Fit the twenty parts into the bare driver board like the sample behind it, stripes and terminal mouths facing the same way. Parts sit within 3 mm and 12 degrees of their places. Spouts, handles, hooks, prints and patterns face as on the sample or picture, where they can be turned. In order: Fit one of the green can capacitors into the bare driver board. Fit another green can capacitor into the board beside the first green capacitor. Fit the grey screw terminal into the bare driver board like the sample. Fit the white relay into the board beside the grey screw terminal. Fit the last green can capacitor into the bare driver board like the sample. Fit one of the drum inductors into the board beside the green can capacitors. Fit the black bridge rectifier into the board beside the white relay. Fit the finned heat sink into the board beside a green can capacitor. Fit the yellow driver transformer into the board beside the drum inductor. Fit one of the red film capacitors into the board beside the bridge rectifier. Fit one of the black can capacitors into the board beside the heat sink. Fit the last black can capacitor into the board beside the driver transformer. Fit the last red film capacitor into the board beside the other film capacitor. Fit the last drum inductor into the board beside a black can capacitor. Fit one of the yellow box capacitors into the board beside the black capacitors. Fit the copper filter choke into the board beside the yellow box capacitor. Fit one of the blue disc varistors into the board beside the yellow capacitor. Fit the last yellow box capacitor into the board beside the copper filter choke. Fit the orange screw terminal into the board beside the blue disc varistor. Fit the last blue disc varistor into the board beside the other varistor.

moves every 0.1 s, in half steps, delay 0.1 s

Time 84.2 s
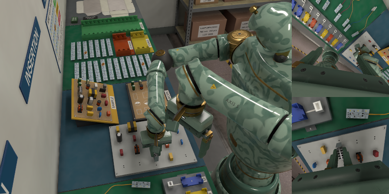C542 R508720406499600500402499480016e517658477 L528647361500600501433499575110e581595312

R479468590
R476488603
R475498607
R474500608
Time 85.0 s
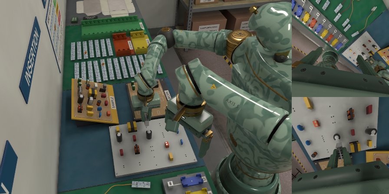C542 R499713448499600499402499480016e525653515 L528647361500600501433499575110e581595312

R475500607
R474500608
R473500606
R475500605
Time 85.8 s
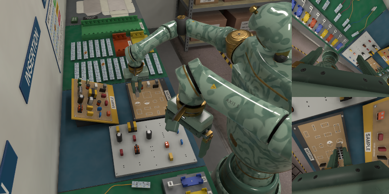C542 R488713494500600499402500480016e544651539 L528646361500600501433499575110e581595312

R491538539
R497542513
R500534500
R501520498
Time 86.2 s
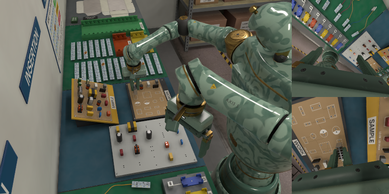C542 R486721504500600500402500480016e546654540 L528646361500600501433499575110e581595312

R502508500
hold
hold
R502502500
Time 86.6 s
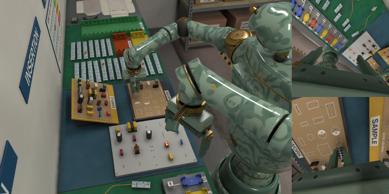C542 R486724504500600500402500480016e546655540 L528646361500600501433499575110e581595312

R502508500
R502510500
R501508498
R501510498
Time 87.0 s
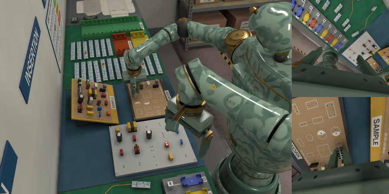C542 R486726504500600500402500480016e546655540 L528646361500600501433499575110e581595312

R500514500
R500506500
R502502500
R502500500
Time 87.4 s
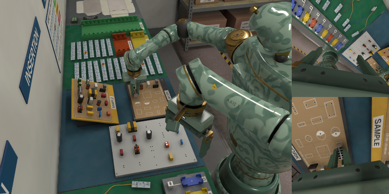C542 R486727504500600500402500480016e546656540 L528646361500600501433499575110e581595312

hold
hold
R500500500500500500510
R500500500500500500507
hold
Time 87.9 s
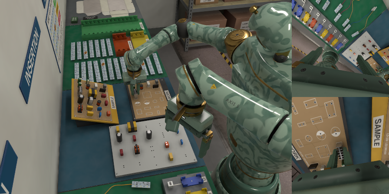C542 R486727504500600500402500480026e546656540 L528646361500600501433499575110e581595312

hold
R502494500
R502486500
R501474498
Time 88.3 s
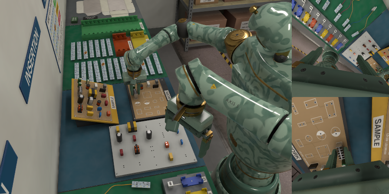C542 R486726504500600500402500480023e546656540 L528646361500600501433499575110e581595312

R500460492
R499456471
R497462441
R498478418500500500533
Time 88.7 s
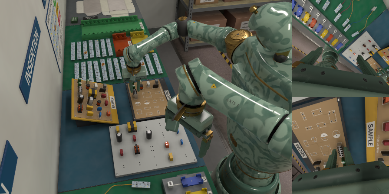C542 R486718499499600500402499480023e545654540 L528646361500600501433499575110e581595312

R499490405
R498498403e452502450
R496498404
R496498404
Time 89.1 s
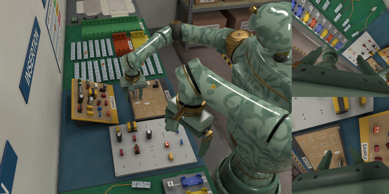C542 R485717479499600500402499480056e536654531 L528646361500600501433499575110e581595312

R498500403
R498500412
R499502422
R498508436
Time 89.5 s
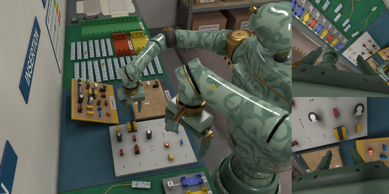C542 R484717459499600500402499480056e527656518 L528647361500600501433499575110e581595312

R500514451
R500518469
R500516485
R501510496
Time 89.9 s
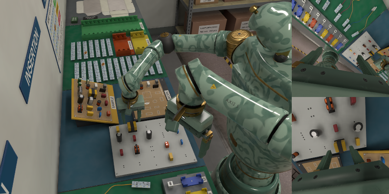C542 R483720449499600500402500480056e523658509 L528647361500600501433499575110e581595312

hold
hold
hold
R502512500
R502524500
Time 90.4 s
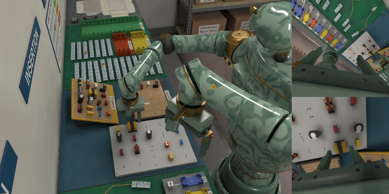C542 R483721449499600500402499480056e523659508 L528647361500600501433499575110e581595312

R500530502
R500528502
R502520500
R502508500500500500460
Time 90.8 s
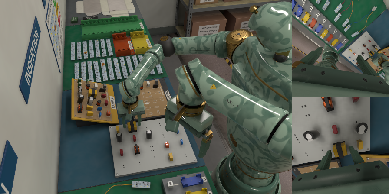C542 R483727449499600500402499480056e524662508 L528647361500600501433499575110e581595312

R500502500500500500460
R500500500500500500460
R500500500500500500490
R502498500500500500490
R502490500500500500490
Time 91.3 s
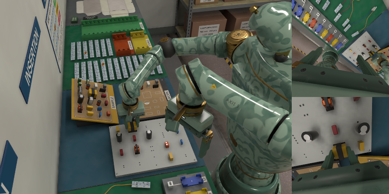C542 R483728449500600500402500480040e524662507 L528646361500600501433499575110e581595312

R500480500
R500460500
R501444506
R510438531
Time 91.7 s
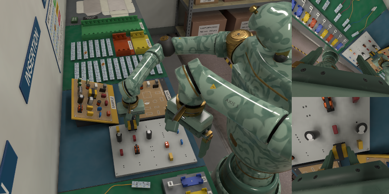C542 R483724449499600500402499480040e523660508 L528647361500600501433499575110e581595312

R517444560
R525464582
R529484598
R530496602
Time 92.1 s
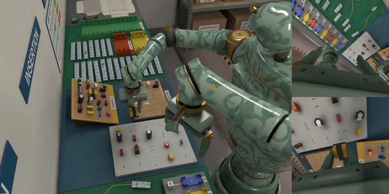C542 R487713460499600500402499480040e528654519 L528647361500600501433499575110e581595312

R530498602
R532498601
R529498600
R529500600
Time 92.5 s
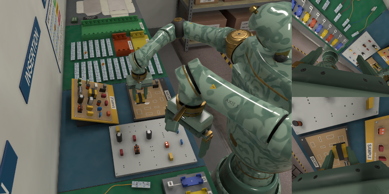C542 R493713482499600500402499480040e541652536 L528647361500600501433499575110e581595312

R529504598
R524518580
R520532561
R511540534
